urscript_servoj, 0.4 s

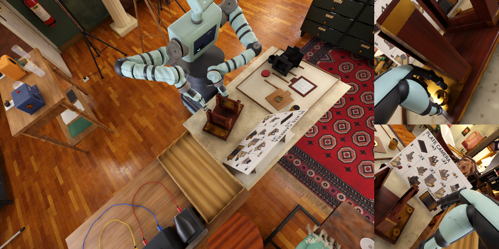R joints 63 119 -33 126 -96 65 -167, 459 -342 291, 0 0 -100, 98 17 0, 81, tips 13 -10 103, 18 89 104, 3 90 105. L joints 86 9 -79 100 77 -125 147, 423 -125 40, 0 1 -100, -100 2 0, 4, tips -2 -28 104, 27 -54 105, 6 -37 59. Torso joints 144. Base. Camera 867 -563 1037, -43 12 -89, 63 75 -20
servoj([1.0963, 2.0758, -0.5830, 2.1980, -1.6779, 1.1321, -2.9230]) # right
rq_move(0) # right
set_thumb([0.013, -0.010, 0.103]) # right
set_index([0.018, 0.089, 0.104]) # right
set_middle([0.003, 0.090, 0.105]) # right
servoj([1.4972, 0.1534, -1.3741, 1.7407, 1.3363, -2.1846, 2.5657]) # left
rq_move(241) # left
set_thumb([-0.002, -0.028, 0.104]) # left
set_index([0.027, -0.054, 0.105]) # left
set_middle([0.006, -0.037, 0.059]) # left
set_torso([0.144])
set_base([0.000, 0.000, 0.0000])

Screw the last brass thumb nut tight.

servoj([1.0968, 2.0773, -0.5839, 2.1984, -1.6765, 1.1307, -2.9232]) # right
rq_move(205) # left
set_thumb([0.015, -0.021, 0.104]) # left
set_index([0.011, -0.062, 0.106]) # left
set_base([0.000, 0.000, 0.0001])
